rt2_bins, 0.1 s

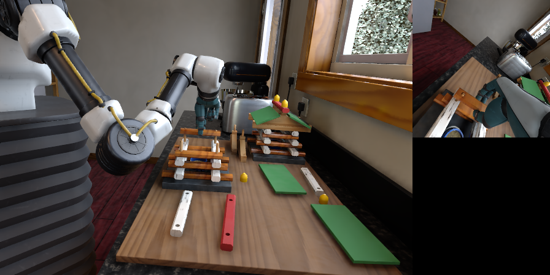R 435 -267 141, 2 3 -100, 74 67 3, 18, tips 15 29 124, 24 62 126, 7 63 125, -10 43 56, -21 39 53. Base. Camera -190 -850 366, 72 64 -28, 68 -73 6

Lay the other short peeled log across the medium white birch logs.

0 128 128 122 128 128 128 245 128 128 128 128 128 128 128 128 128 128 128 128 128 128 128 128 128 128
